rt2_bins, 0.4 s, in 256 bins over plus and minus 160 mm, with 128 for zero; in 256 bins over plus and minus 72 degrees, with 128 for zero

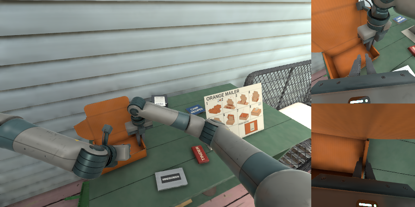R 608 -43 25, 0 0 -100, 20 -98 0, 9. L 528 34 124, 63 -28 -73, -26 -96 14, 17. Base. Camera 141 -18 651, 78 -18 -60, -22 -97 0

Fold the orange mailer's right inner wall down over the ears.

0 128 127 128 128 128 128 238 146 91 109 126 117 123 230 128 128 128
